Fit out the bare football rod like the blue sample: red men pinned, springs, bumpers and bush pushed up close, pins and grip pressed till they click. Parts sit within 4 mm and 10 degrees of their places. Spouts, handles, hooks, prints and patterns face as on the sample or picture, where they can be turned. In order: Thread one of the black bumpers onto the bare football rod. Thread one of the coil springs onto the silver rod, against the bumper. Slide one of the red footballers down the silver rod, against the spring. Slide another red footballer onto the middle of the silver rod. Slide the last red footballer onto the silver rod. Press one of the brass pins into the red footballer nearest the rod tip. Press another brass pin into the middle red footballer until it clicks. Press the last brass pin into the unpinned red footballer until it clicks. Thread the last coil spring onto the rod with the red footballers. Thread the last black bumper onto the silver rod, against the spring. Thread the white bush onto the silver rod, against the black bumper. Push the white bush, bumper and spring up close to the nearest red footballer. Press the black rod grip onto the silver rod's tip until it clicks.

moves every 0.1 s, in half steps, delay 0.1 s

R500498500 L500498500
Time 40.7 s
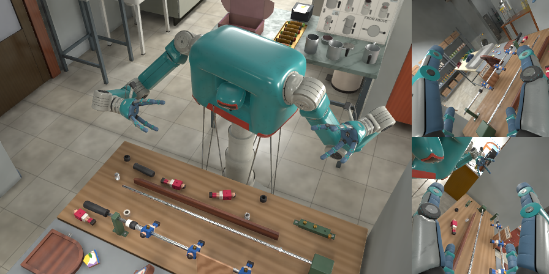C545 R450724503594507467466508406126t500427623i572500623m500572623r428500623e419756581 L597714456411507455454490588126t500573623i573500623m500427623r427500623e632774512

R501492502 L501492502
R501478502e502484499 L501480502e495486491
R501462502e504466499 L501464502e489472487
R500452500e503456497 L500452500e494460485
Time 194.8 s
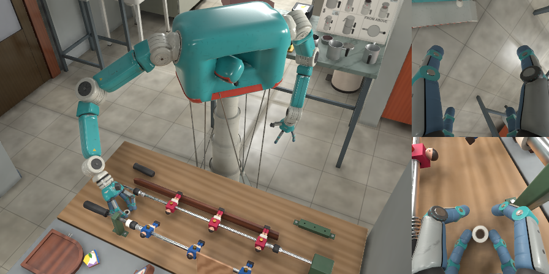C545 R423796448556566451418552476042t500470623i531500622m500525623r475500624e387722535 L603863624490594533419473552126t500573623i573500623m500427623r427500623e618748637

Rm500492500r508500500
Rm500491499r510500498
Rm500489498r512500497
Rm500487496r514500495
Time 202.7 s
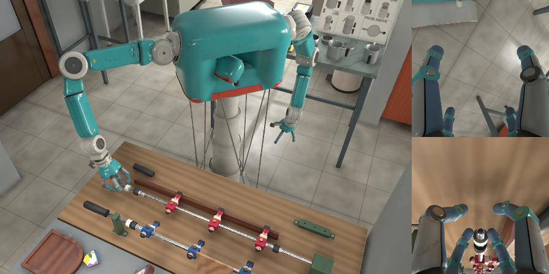C545 R413793475534592482590474536040t500467623i533500623m500521624r479500624e384682521 L603863624490594533419473552126t500573623i573500623m500427623r427500623e618748637

hold
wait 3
R501498499
R506498497
R510498496
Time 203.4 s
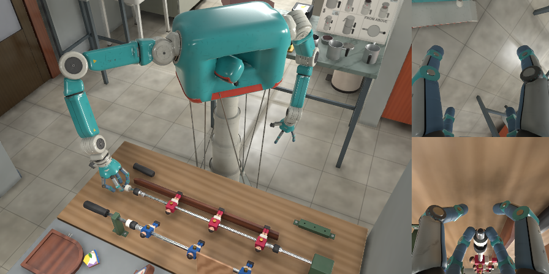C545 R414793475534592482590474536039t500467623i533500623m500520623r480500624e384682520 L603863624490594533419473552126t500573623i573500623m500427623r427500623e618748637

R515496492
R519496491
R519498491
R520498490
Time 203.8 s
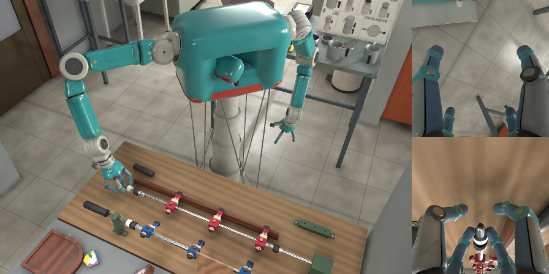C545 R417793473534592482590474536039t500467623i533500623m500520623r480500624e385682519 L603863624490594533419473552126t500573623i573500623m500427623r427500623e618748637

R523498490
R528498489
R530498486
R538498482
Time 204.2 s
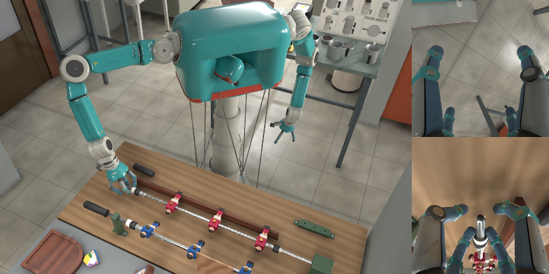C545 R422793471534592482590474536039t500467623i533500623m500520623r480500623e386683516 L603863624490594533419473552126t500573623i573500623m500427623r427500623e618748637

R542496481m500500499r500500499e510510481
R545496478e510514481
R547498477r499500499
R549498477m500503501
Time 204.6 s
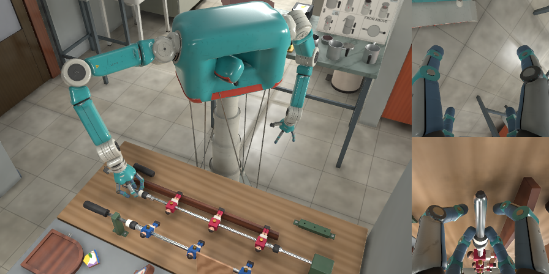C545 R431793467534592483590474536038t500467623i533500623m500518622r482500622e388685512 L603863624490594533419473552126t500573623i573500623m500427623r427500623e618748637

R548498479m500504502r496500501
R544496480
R539496481
R532498485
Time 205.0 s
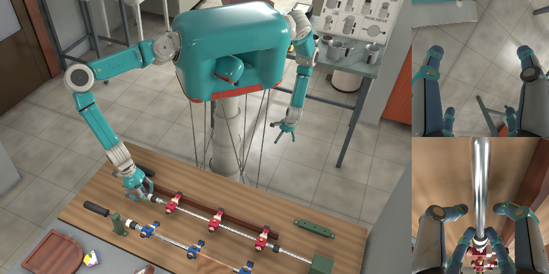C545 R441793462534592483590473536039t500467623i533500623m500520623r480500622e391688507 L603863624490594533419473552126t500573623i573500623m500427623r427500623e618748637

R526498487m500500501r499500502
R519496491r500500502
R513496494r502500502
R507498496r501500502
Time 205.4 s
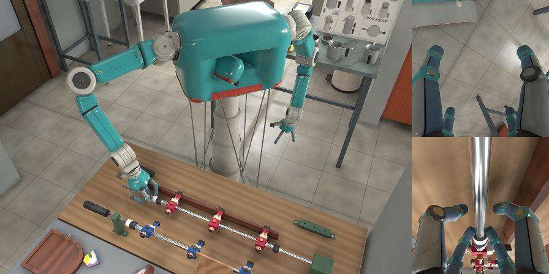C545 R443793461534592483590474535039t500467623i533500623m500519624r481500624e392689505 L603863624490594533419473552126t500573623i573500623m500427623r427500623e618748637

Rm500500499
Rm500501499r498500501
hold
Rm500501500r498500499
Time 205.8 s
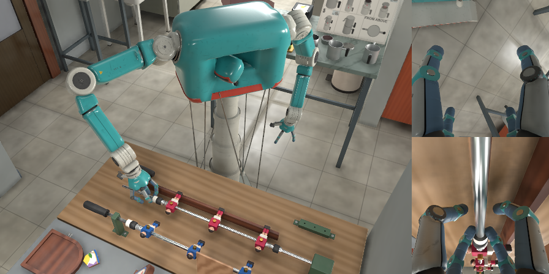C545 R443793461534592483590474535039t500467623i533500623m500519623r482500624e392689505 L603863624490594533419473552126t500573623i573500623m500427623r427500623e618748637

R503496500m500500501r499500500
R499496501t500499500i501500500m500501501
Rt500497500i503500500m500502501r498500501
R500494500t500496500i504500500m500504500r496500500
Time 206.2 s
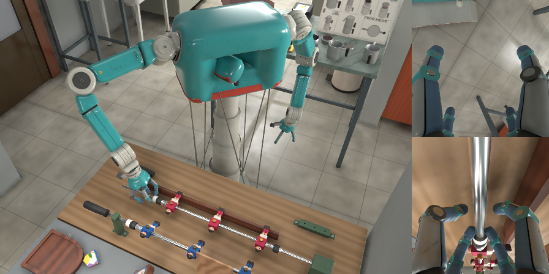C545 R443793461534592482589473536040t500466623i534500623m500520623r481500624e392689506 L603863624490594533419473552126t500573623i573500623m500427623r427500623e618748637

R500482500t500495500i505500500m500505500r495500500
R500466500t500493500i507500500m500520499r482500499
R500458500t500496500i503500499m500521499r476500498
R499460501t500500501i500500499m500514500r483500499
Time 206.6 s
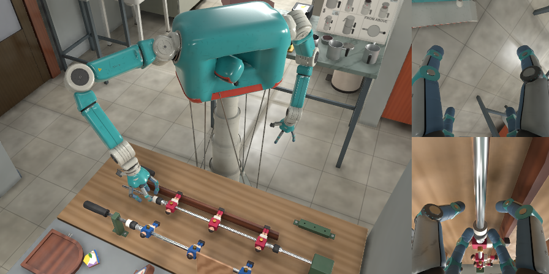C545 R443787461534592482590473536060t500460623i540500623m500533623r469500623e391685507 L603863624490594533419473552126t500573623i573500623m500427623r427500623e618748637

R499476501t500503500i498500500m500505500r493500500
hold
Rt500501500m500499500
hold
R500496506t500503500i496500500m500496500r504500500
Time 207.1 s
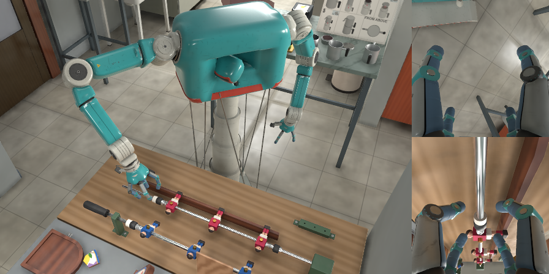C545 R443784461534592482590473536063t500462623i538500623m500539623r461500623e390683508 L603863624490594533419473552126t500573623i573500623m500427623r427500623e618748637

R493484522504500504500t500507499i490500498m500491499r510500498
R483472544511502509500t500503500i497500500m500497500r503500500
R472478571518502514500t500507499i490500498m500490498r510500498
R464492592523502517500t500498501i503500501m500502501r498500501
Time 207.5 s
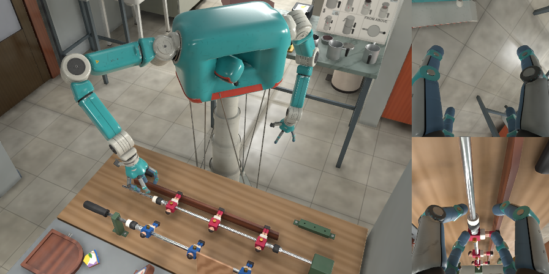C545 R438780474527596491592477532049t500468623i531500622m500531622r469500622e388678513 L603863624490594533419473552126t500573623i573500623m500427623r427500623e618748637

R461508600525504518500
R461520600525504518500i505500501
R464522594523504517500t500499500m500502500
R469520582520502517500
